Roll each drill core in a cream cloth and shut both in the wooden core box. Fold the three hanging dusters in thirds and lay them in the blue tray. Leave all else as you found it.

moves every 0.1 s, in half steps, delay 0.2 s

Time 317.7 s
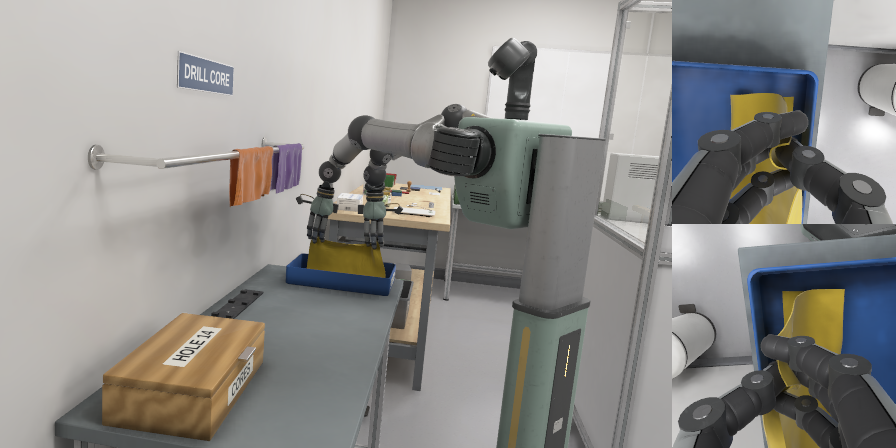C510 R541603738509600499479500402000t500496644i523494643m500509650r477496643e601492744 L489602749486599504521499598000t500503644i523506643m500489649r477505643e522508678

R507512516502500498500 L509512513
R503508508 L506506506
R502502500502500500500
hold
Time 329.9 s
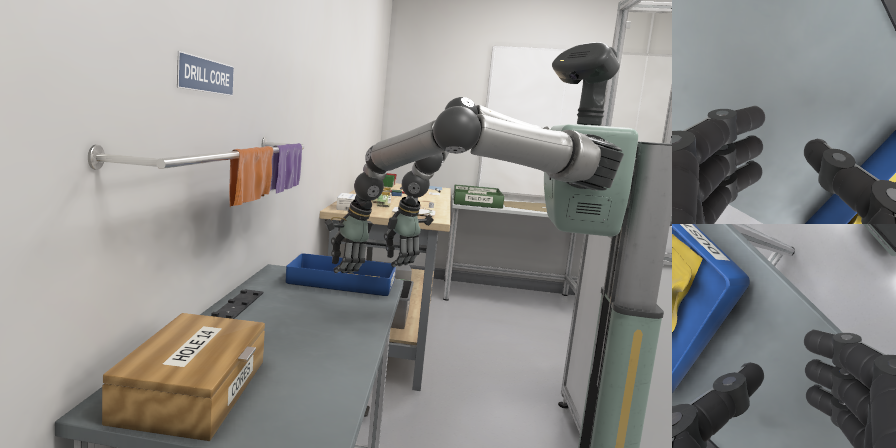C510 R549596664488596526555528422029t500477644i523523646m500523646r477523646e594489696 L508596637475595519449470581029t500524644i523478646m500477646r477478646e564501565

R473474548502472506500 L505476508508472500500
R471474548502470506500 L505476510506472500500
R471474550502470506500 L505476512506472498500
R471474552502470506500e517476543 L505476512508472498500
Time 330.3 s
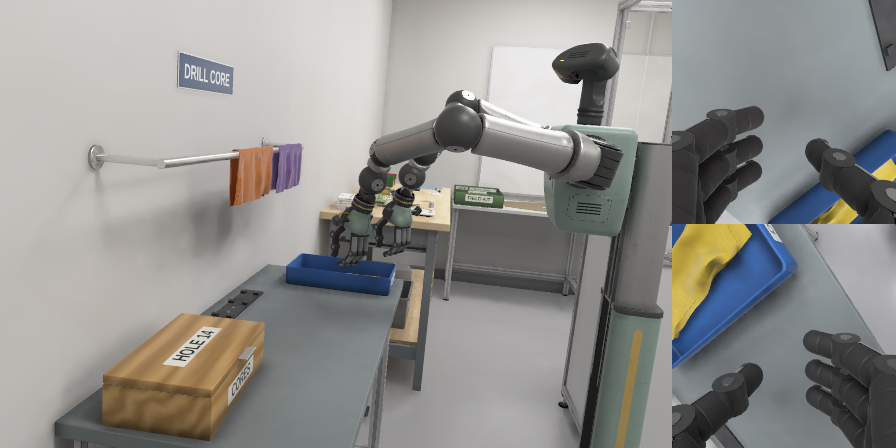C510 R542591674478595524569532435030t500475645i523523646m500523646r477523646e596483705 L508591638471594519434466567030t500525645i523477646m500477647r477477647e564500564

R469474552502470506500e519476543 L505476512508472500500
R467474548501472510500e517482541 L501474512508472502500
R465474544503474512500e515496547 L495474514508474504500
R461476540505480518500e509516553 L487478517509482515500
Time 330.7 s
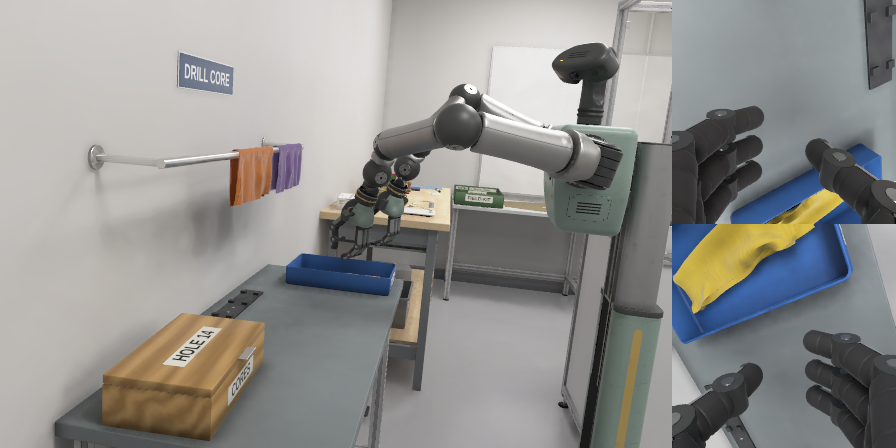C510 R534586685469593519580536453030t500475645i523522646m500523646r477523646e600478715 L508586641467593518421463549030t500525645i523477646m500477647r477477647e564499564

R458480535506484526500e505526550 L479480521510490525500
R456480533510486531500e504522538 L475480522510492529500
R454480529510486531500i500501500e504522534 L473478522512492531500
R454480529508486531500e506528540 L472478524512492531500
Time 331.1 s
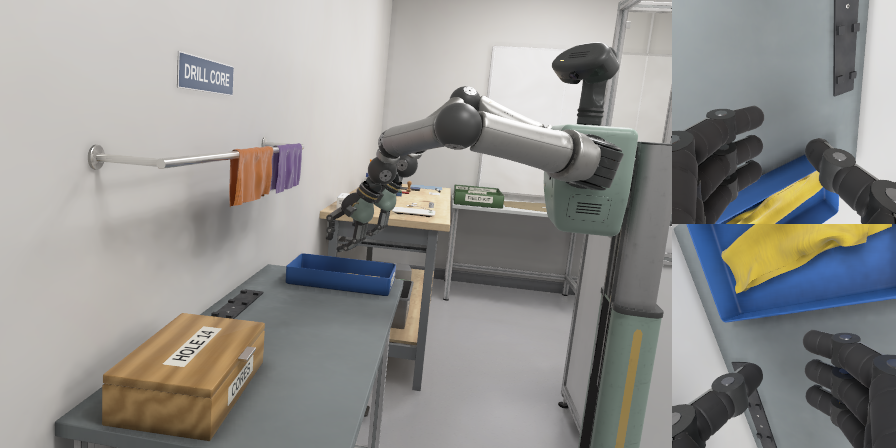C510 R525581694452586517579551467030t500475645i523522646m500523646r477523646e603479726 L504581645453586520421449536030t500525645i523477646m500477647r477477647e564499564

R454480533508486531500e508526541 L470480524512492531500
R452480535508486531500e509532545 L470480526512492531500
R452480533510486531500e509538545 L468480524512492531500
R452480533510486533500e513544549 L470480524512492533500
